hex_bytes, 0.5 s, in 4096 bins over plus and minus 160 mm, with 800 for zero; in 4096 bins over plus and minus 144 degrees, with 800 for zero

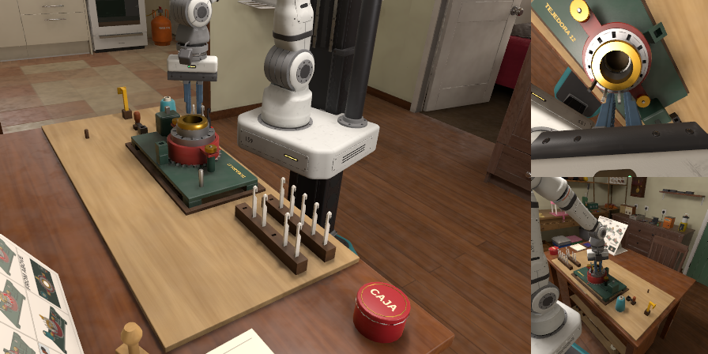R -152 382 991, 0 100 0, -100 0 -7, 13. Camera 527, 3 49 87, 100 -5 0

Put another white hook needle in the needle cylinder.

93B7234C88067FD84EE17
